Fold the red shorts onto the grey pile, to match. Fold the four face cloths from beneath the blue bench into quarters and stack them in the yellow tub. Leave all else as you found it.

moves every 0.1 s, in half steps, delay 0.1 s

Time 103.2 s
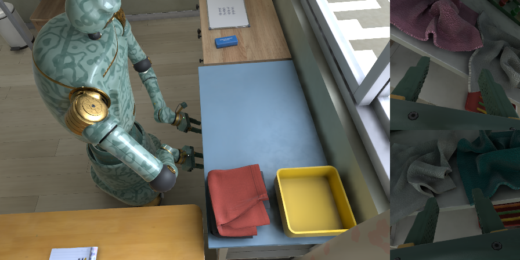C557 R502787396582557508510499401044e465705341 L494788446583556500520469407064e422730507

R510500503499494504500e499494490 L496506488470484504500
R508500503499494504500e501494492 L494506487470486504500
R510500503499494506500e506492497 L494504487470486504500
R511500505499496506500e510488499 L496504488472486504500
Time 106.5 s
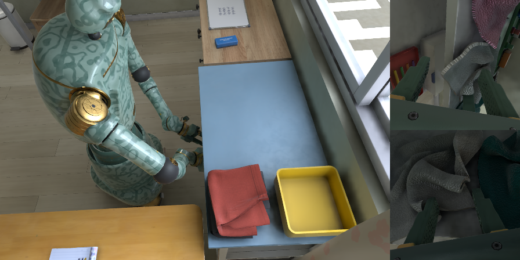C557 R517798403578558521526500403044e466708349 L502800431580557483556418487064e422732492

hold
hold
hold
R502502500
R502504500
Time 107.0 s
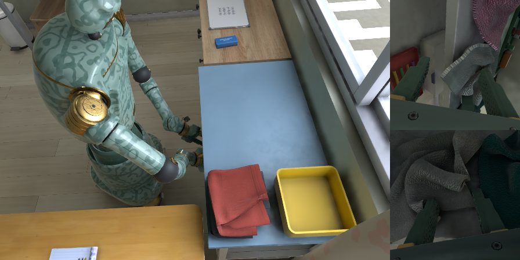C557 R517799403578558521526500403044e466708350 L502800431580557483556418487064e423732491

R500506500
R500506500
R500508500
R500510500
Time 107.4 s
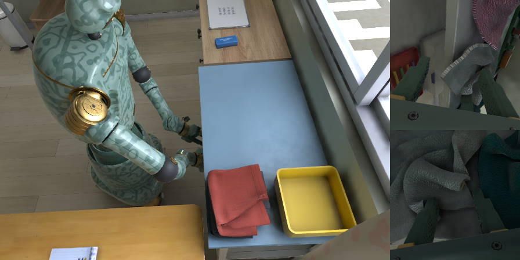C557 R517799403579558521526500403044e466709350 L502800431580557483556418487064e423732491

hold
hold
R500506500498500500492 L500500500498500500492
hold
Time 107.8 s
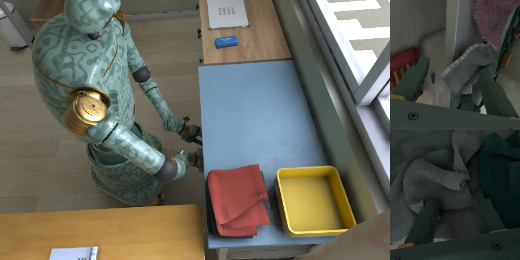C557 R517799403579558522526501403044e466709350 L502800431580557483556418487064e423732491

L500500500500500500492
R499504496498502502492
L500500500500500500492
R499506496498500502492
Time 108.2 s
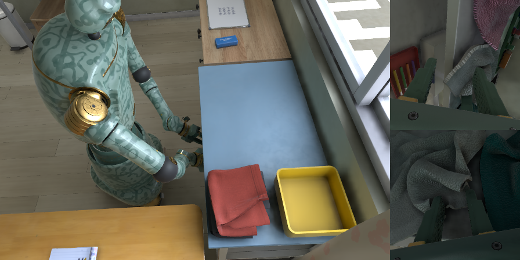C557 R517799404579557522526501403029e466709350 L502801431580557482556418488048e423732491

L500498500500500500492
R499504496498500500492
L500500500500500500492
R499506496498502502494
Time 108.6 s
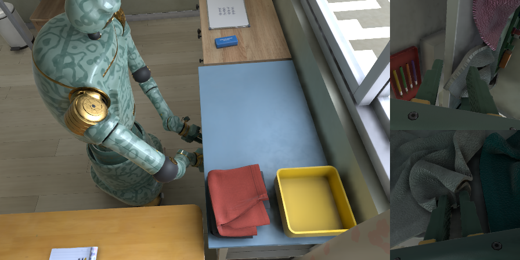C557 R517799404579557522526501404013e466709350 L502800431580557482556418488032e423732491

L500500500500500500492
R500504498498500502497
R500504498498500500500 L502500500500500500493
hold
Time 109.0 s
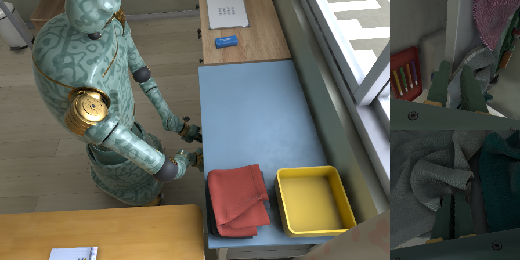C557 R517799403579558521526500403003e466709350 L502801431580557482556418488016e423732491

L500498500500500500497
R498506498500500502497
L498500500500500500497
L500500500
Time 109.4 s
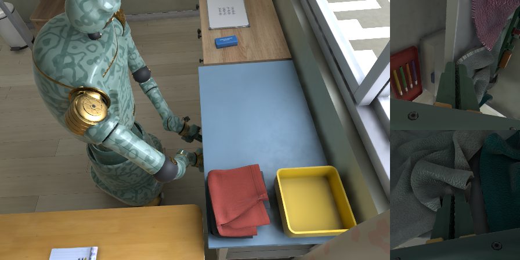C557 R517799403579557521526500403003e466709350 L502800431580557482556418488003e423732491

hold
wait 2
R498498496 L498494500
R496490497 L496488501
R496484499 L496484501
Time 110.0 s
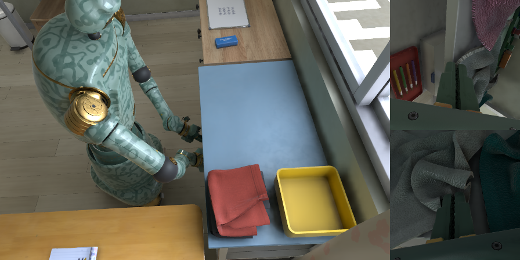C557 R517799403579558522526500403003e466709350 L502800431580557482556418488003e423732491

R494480499498502500500 L496484501
R483480492498504500500 L490484503
R472480487500508502500 L485482506
R464478485501508504500e495492474 L483478506
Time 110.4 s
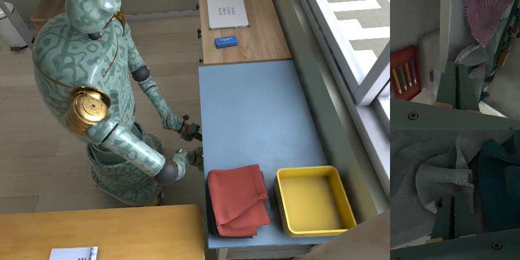C557 R515796403579559520525500403003e466707347 L501797432580557482556418488003e421732494

R464478485499508504500e495492476 L485478506
R465480482498510502500e491496475 L485480506
R464480485500510502500 L485480506
R465480482500510502500 L485480508
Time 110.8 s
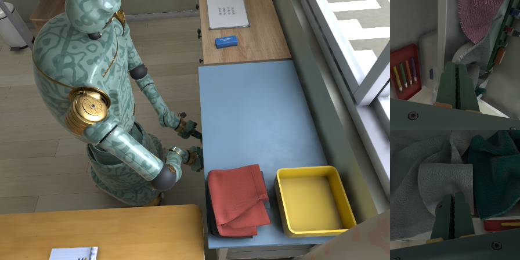C557 R508791399578561515519500402003e465706341 L498793433580557482556418488003e417732497

R468480484499508504500 L485480506
R479488491 L491488505
R492496497500502500500 L496496502
hold
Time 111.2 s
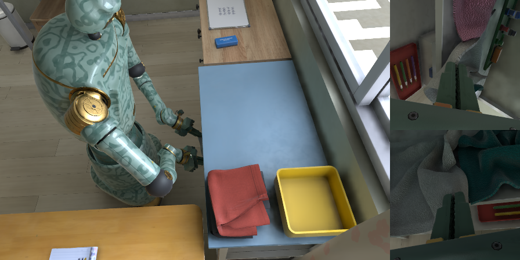C557 R502787396577562510514500401003e462705336 L495789434580557482556418488003e414732500

hold
hold
hold
hold
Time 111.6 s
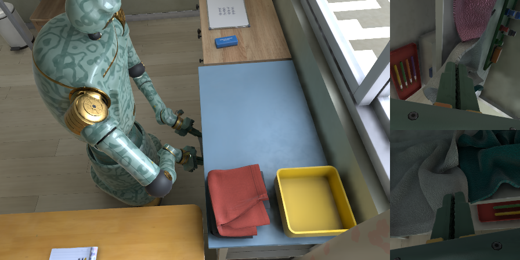C557 R502787396578562510513500401003e462705336 L495789434580557482556418488003e414732500

hold
R488478502500504502500 L495478509502508504500
R476460505499508504500 L490456517503516508500
R471450506499508504500 L489446522503520510500
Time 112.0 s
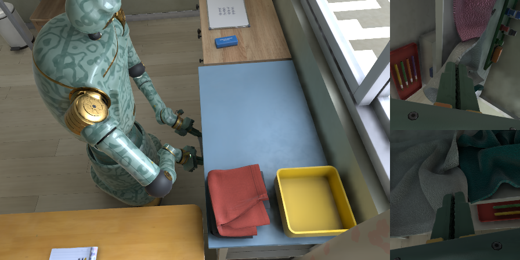C557 R501786396578562510513500401003e462705336 L495788435579558481557419486003e414732502

R473450508499508504500e496494486 L489446522503518508500
R473450508501508504500e496494488 L489446522503518508500
R475450507501508506500 L489448522503518510500
R479450507499506510500 L488448520506512513500
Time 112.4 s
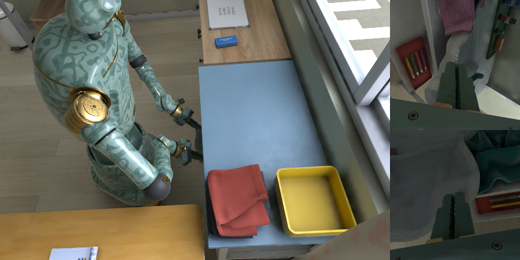C557 R495776398576565505507500400003e460704332 L492777439572564472559423477003e416729515

R483448506498502514500 L490446513506504515500
R486448504498502516500 L487446510508500517500
R487446506500502518500 L487446510508500517500e516498500
R487446506501500520500 L487446510508500517500
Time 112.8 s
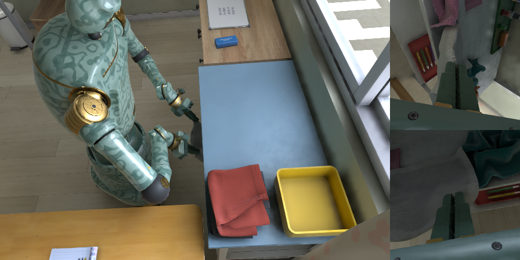C557 R492765399569572503505500400003e460701329 L489766442563572472566431471003e419727520

R487446508498500518500 L487446512508500517500
R487446508498502518500e518478500 L485446510508500517500
R489446506498502518500e522474501 L487444510508500517500
R495442505499500520500 L493442509509498519500
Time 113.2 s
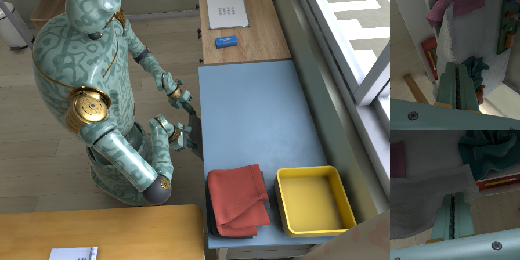C557 R489754400559581503505500400003e463697328 L487755445554581476573441467003e422727519

R501438504499500522500 L501438508509498521500
R505436505499502524500 L503436506509498523500
R503436506499502524500 L503438506511498523500
R502442504499502522500 L502444504511500521500e528506404
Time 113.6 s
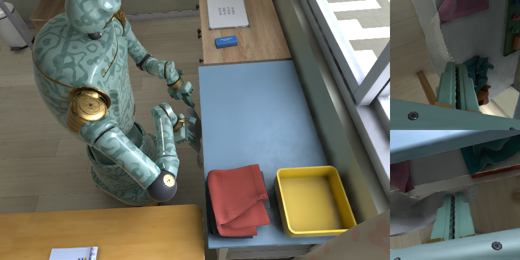C557 R488741401546589502505500400003e469689328 L486742446542589480581454464003e426729507

R502448504498500518500 L504446499508500517500e575480472
R502450504500500516500 L506446499506500513500e639436561
R505444505500500512500 L507444505506498511500e664398600
R504438503499502510500 L503440510506498511500e649380588
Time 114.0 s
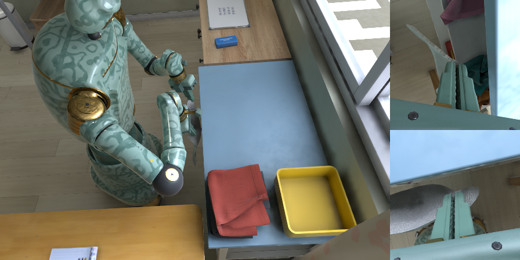C557 R489730402534594502505500400003e474680329 L487730446532594485585465461003e442725502

R504434503499502508500 L501436508504498512500e619376561
R504434503501500508500 L503434506503498510500e596378542
R504434503501500508500 L504434503503498510500e577382530
R502444502501500506500 L504444501e555400519
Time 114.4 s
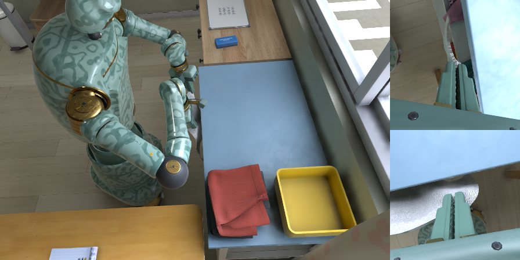C557 R490717402528596501505500400003e478669330 L487718448526596489587472460003e467700516

R500468502 L502468500501498506500
hold
L500498500
hold
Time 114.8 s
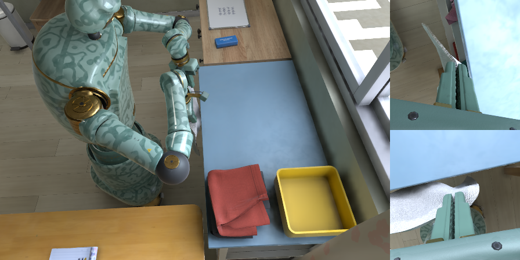C557 R490709403525597501505500400003e480663330 L488711448522597490589476460003e475687519

L500498500
hold
hold
hold
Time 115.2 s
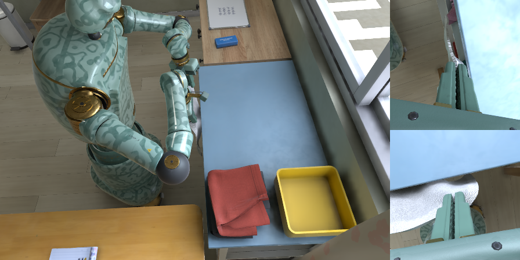C557 R490709403525597501505500400003e480663330 L488711448522597490589475461003e475687519

hold
hold
hold
hold
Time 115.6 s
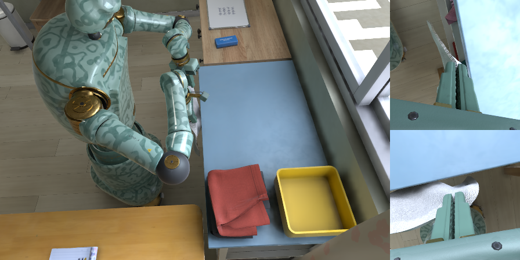C557 R490710403525597501505500400003e480663330 L488711448522597490589475461003e475687519

hold
hold
hold
hold
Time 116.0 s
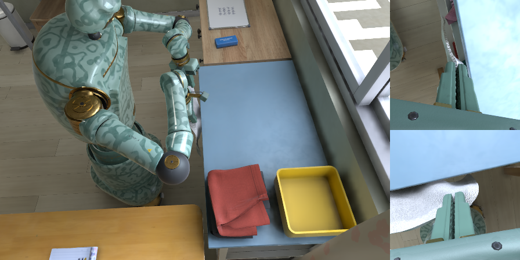C557 R490710403525597501505500400003e480663330 L488711448522597490589475461003e475687519

hold
hold
hold
hold
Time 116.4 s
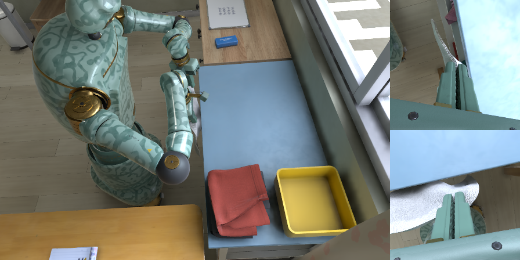C557 R490710403525597501505500400003e480663330 L488711448522597490589475461003e475687519

hold
R512494496 L510494503e503490506
R524488495 L523488505500500498500e505480509
R531484494500500498500 L531484504e505482507
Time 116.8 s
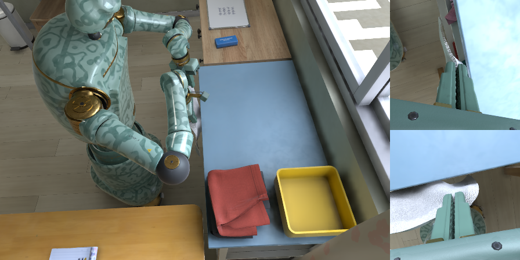C557 R491709403525597501505500400003e479663330 L489710448522597490589475461003e475686519

R529484494499500496500 L531484504498500496500e502492504
R529484492 L529484506e500498502
R531486494499500496500 L531484506499500496500
R544486496501500494500 L543486505499500494500
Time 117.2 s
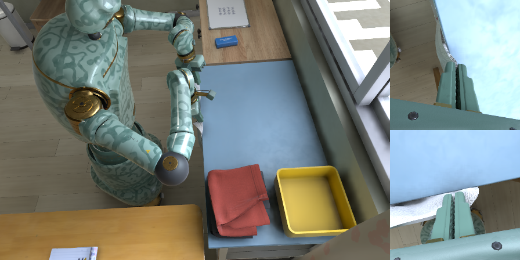C557 R497706401526596501505500400003e479662329 L495707449524596489588473461003e475684521

R554488499501500492500 L555490501497500492500
R559492500501500490500 L561492502495500491500
R561492502500500488500 L561492502495500491500e493528481
R561490502501500490500 L561490502497500490500e495528476
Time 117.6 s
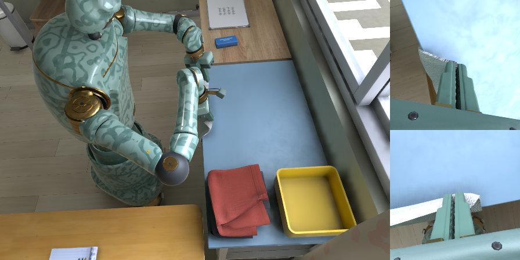C557 R508704401531595501505500400003e479663330 L506705450528595487587469461003e475686519

R561490500501502490500 L561490502497500490500
R561492500501500490500 L563490502496498488500
R561492502501500490500 L563492500494498489500
R561490500501500490500 L563490500495500491500
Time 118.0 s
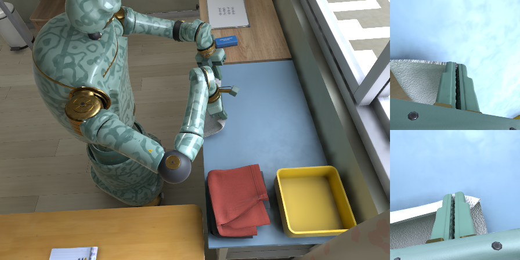C557 R521702401538593502505500400003e481665332 L519703451534593485585463462003e475691514

R561490500501500490500 L561490500497500490500
R559490500501500490500 L559488502496500488500e502512469
R557490501501500490500 L559488502496500488500
R555490503501500490500 L557490501497500490500
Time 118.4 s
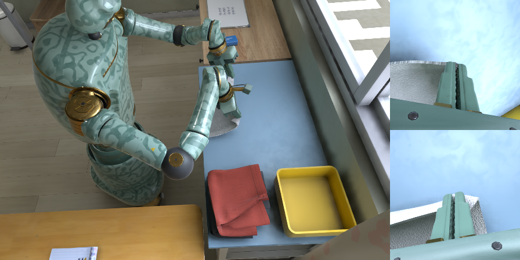C557 R534701401543590502505500400003e482667336 L532702451540590482582457463003e475693508

R557488503501500490500 L557488501497498490500
R557488503501500490500 L557488501495498491500
R555488501501500490500 L557486501495500491500
R555490501501500490500 L559486500497500490500
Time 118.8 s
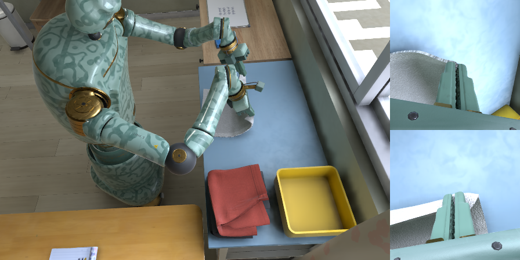C557 R546699402549587502505500400003e484668340 L544700451544587480580452465003e477692504

R557488501501500490500 L557486501496500488500
R555488503501500490500 L557486501496500488500
R551488503501500492500 L553488501497500490500
R533492502499500494500 L534490500
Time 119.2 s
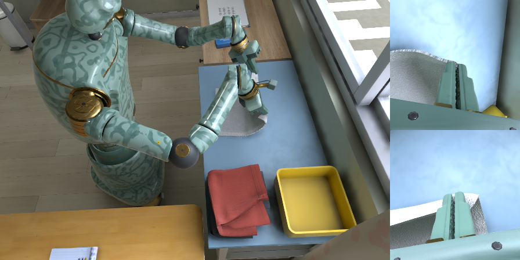C557 R558697402554584503505500400003e486668345 L556698452549584478577446465003e479688501

L512496498498500496500
hold
hold
hold
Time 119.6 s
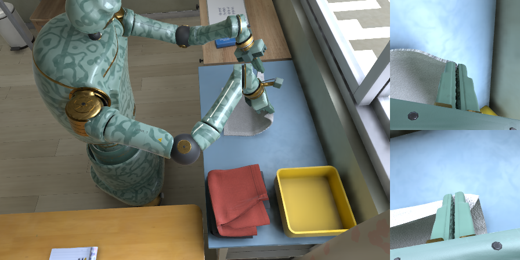C557 R562696402556583502505499400003e487668347 L560697452551583477575444466003e480687500

hold
L498496498
L498496496
hold
hold
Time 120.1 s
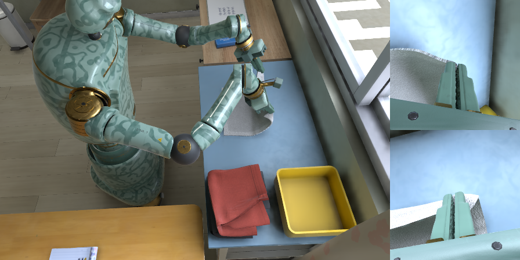C557 R562696402556583502505500400003e487668347 L560697451551583477575444466003e480687500

hold
hold
R484498500502500498500 L484498502500500498500
R470500502501500496500 L472498502498500496500
R460500501499500494500 L464500501497500494500
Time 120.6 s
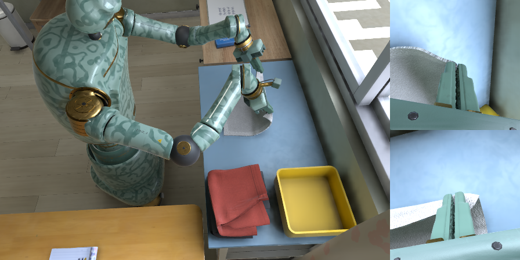C557 R561696402557582503505500400003e486668346 L558697452552582477575443466003e480687500

R460500501499502494500 L464500503497500494500e481530512
R462502501499500494500 L464502503497500494500
R462502501501500496500 L466502500497500494500
R464508501501500494500 L468508500497500494500
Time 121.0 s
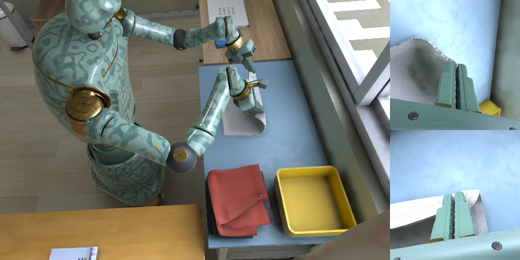C557 R553696403561579503505500400003e484670341 L551697452556579475572439468003e476693503

R466514500501500494500 L470514500497500494500
R468518500499500492500 L470518502497500492500
R470516500499500492500 L472518502497500492500
R468518502501500492500 L470516502497500492500
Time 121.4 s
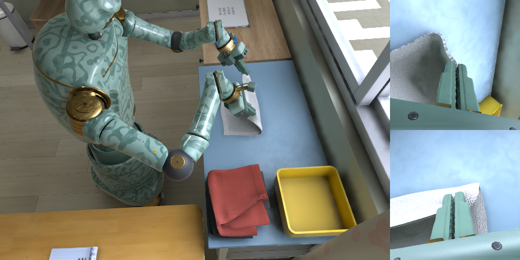C557 R546699403565576503505500400003e481672337 L545700452559576474569435469003e471699507

R468518500501500492500 L470516502497500492500
R468518500501500492500 L470518500497500492500
R470518500499502492500 L472518500495500493500
R472522500499502492500 L476522501497500492500
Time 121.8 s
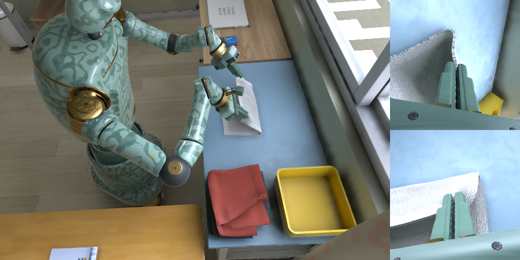C557 R539703403569572504505500400003e479676334 L539704452563572472566431470003e465705511

R474524501499500494500 L478524501497500494500
R476526501501500494500 L480526501497500494500
R476526501501500494500 L480526501497500494500
R476526501499500494500 L478526501497500494500
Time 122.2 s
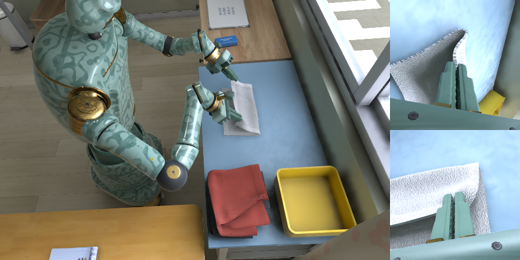C557 R534708403573569503504500400003e476680332 L534709452566569470563427472003e459710514

R478524501499500494500 L480524501497500494500
R484516500 L488516502
hold
L498498500
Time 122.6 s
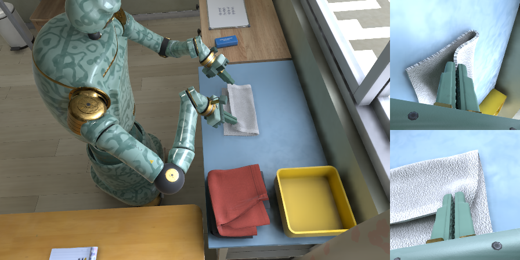C557 R530712403575566503504500400003e474683331 L531714452568566469560425473003e454714516

hold
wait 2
R492502499 L494502501
R482506500 L490504501
R478508499 L486506502
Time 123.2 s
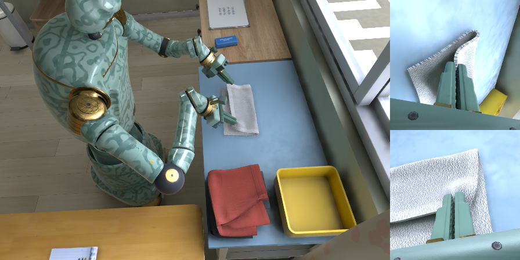C557 R529713403575566503505500400003e474683331 L530714452568566469560425473003e453714516

R478508499 L486508502
R478508499 L486508502
R480508501 L486508502
R482510500 L486508502
